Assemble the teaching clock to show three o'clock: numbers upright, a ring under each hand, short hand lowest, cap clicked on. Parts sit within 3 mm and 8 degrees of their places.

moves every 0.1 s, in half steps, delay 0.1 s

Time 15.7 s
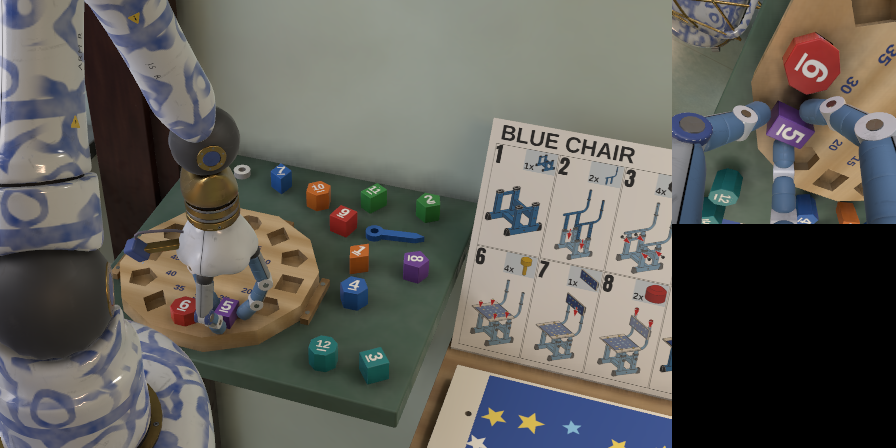C538 R465725497502600503534497594028t500479646i520511646m481510647e435588478

R500496500t500498500
R500486500
R503474497t500497500i502501500m498502500
R518462491500502500500t500495500i504502500m497503500
R537460485500504500500m497502500
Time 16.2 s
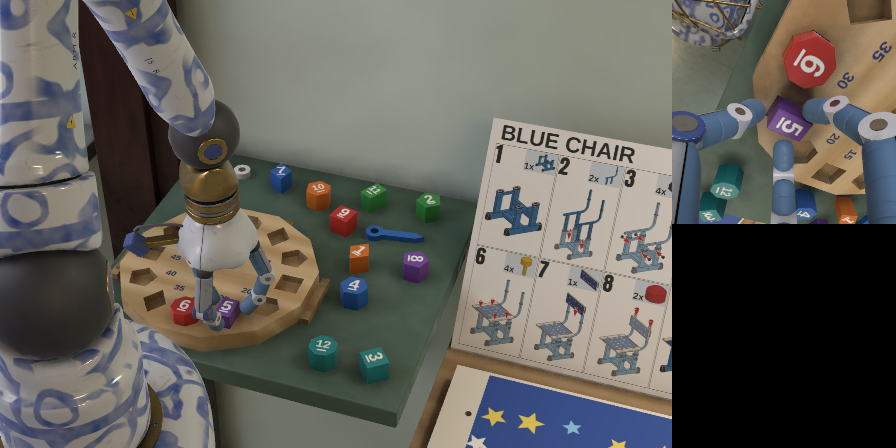C538 R465722497502600503534497594034t500475646i522513647m478512647e433587475

R566474475498506500500
R588490466498506500500
R601498460498506500500
R605500458498508500500e555518523
R603500460496508501500
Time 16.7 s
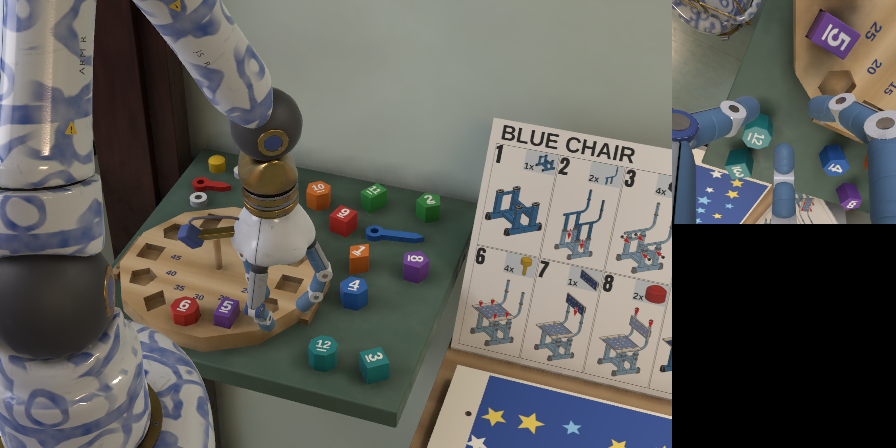C538 R483717489501600502538498592042t500471646i525514647m475514647e442585472

R598504461496508501500
R581514468
R558524477500504498500
R532526488
R511522495
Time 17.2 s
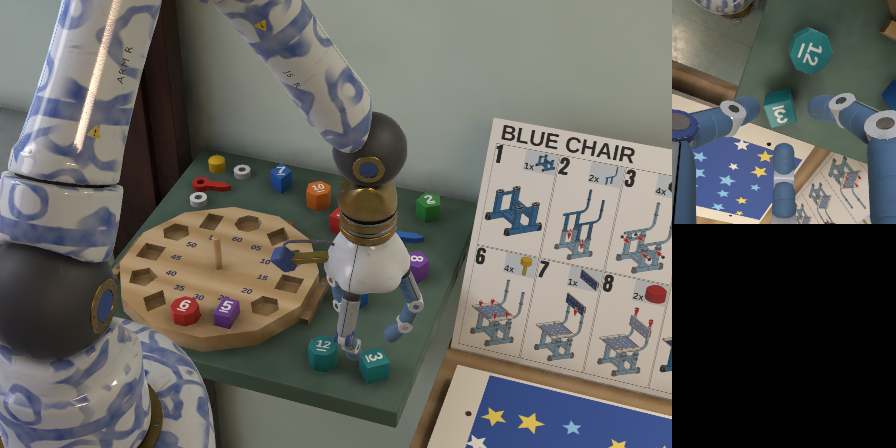C538 R507719480500600500544500590042t500471646i525514647m475514647e457592478

R501512498
hold
hold
hold
R498508500
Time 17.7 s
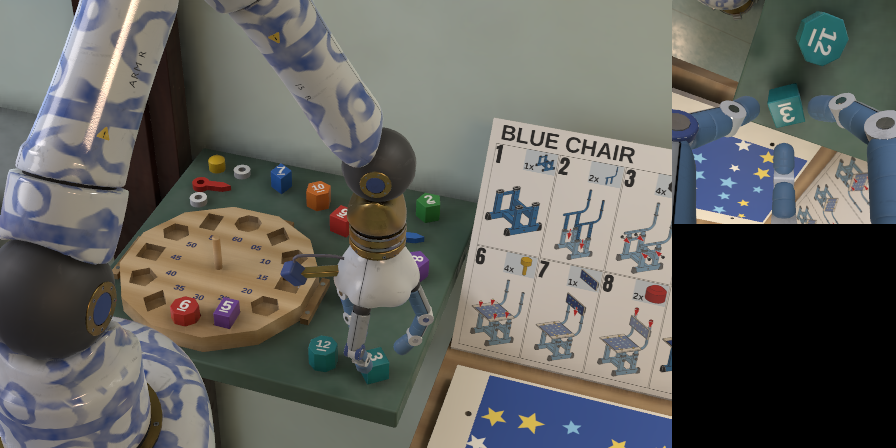C538 R508723479500600500544500590042t500471646i525514647m475514647e460594479

R496516501
R498522500499500502500
R500522498t500502500i498499500m503498499
R500518500t500504500i496498500m505497499
R500512500i496498500m505497500
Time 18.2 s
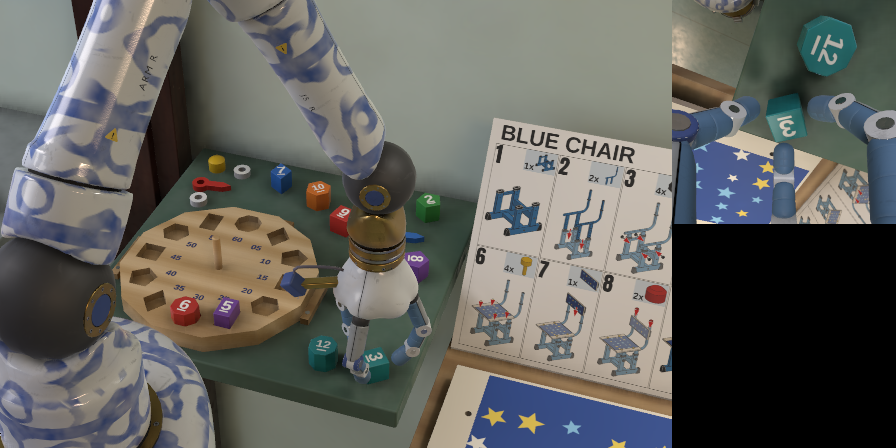C538 R508727479499600499544501590040t500472646i525514647m476514647e463596481

Rt500504500i496498500m504498500
Rt500504500i496498500m504498500
Rt500504500i496498500m504498500
Rt500499500i499500500m501500500
Rt500502499i495497498m504497498
Rt500504498i494496497m506497497
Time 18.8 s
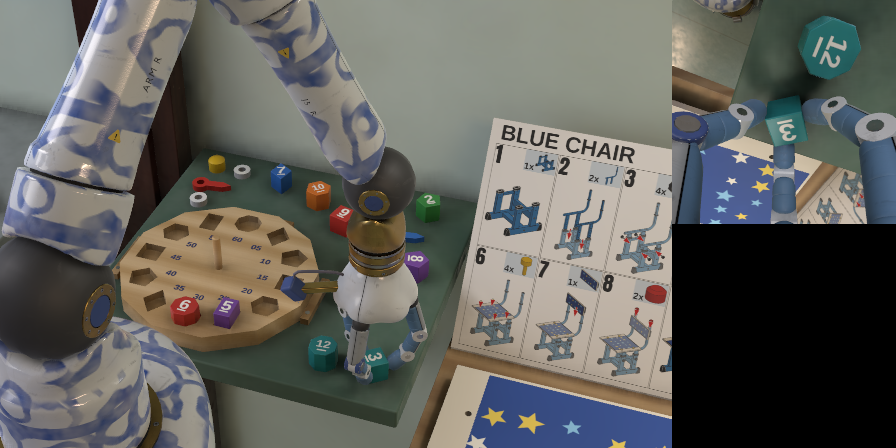C538 R508728479499600500544501590031t500476647i521512647m481511647e464597481

R500498500t500505498
R500486500
R499472502m505497498
R492460508500494500500
R484456520500484500500e456476488
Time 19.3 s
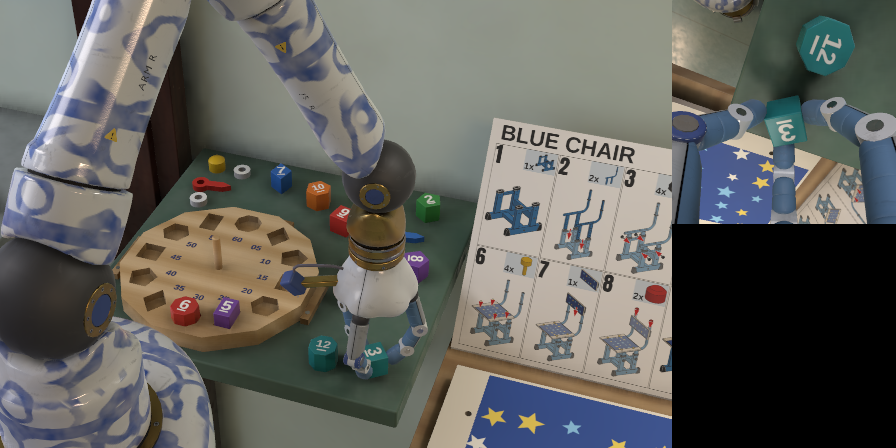C538 R508726479499600500544501590029t500476646i520511646m482510646e462595480

R467470543500466500500e454482497
R453488567500448500500
R443496584500436500500
R436500590502432500500
R433500589502430500500
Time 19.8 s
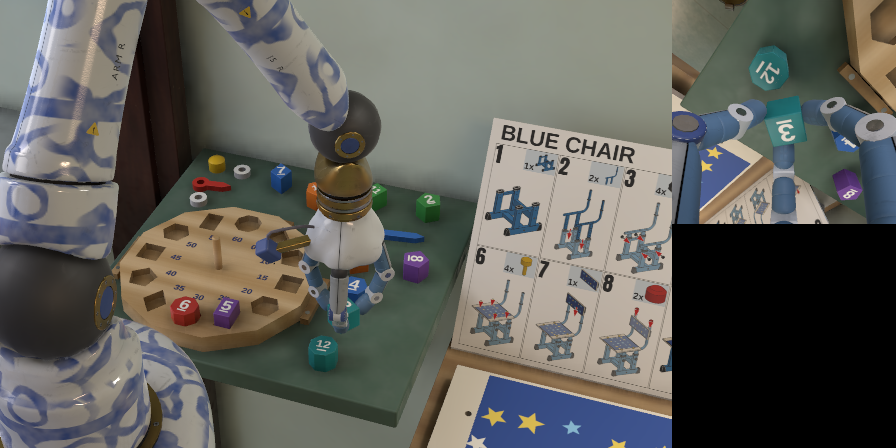C538 R498719493500600499508501600029t500476646i520511646m482510646e451591479

R438500583502436500500
R454500565502450500500
R469500543500468500500
R486504520500484502500
R495510505
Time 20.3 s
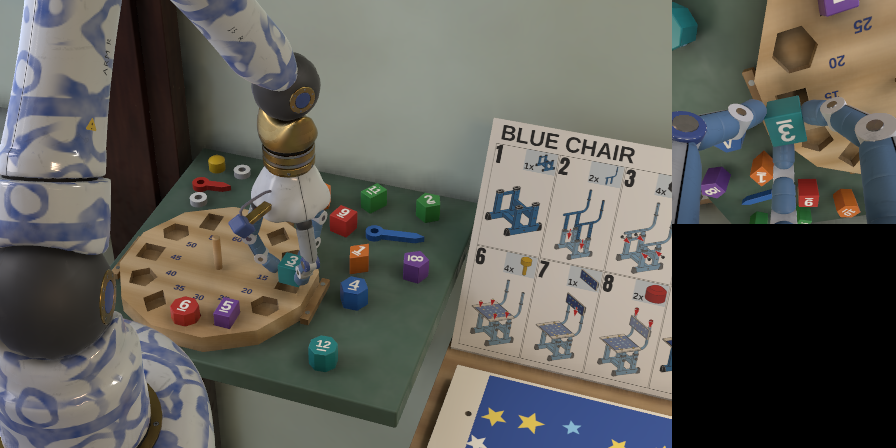C538 R484719512501600500458500591029t500476646i520511646m482510646e444592482

hold
Ri496496498
hold
hold
R500502500500498500500
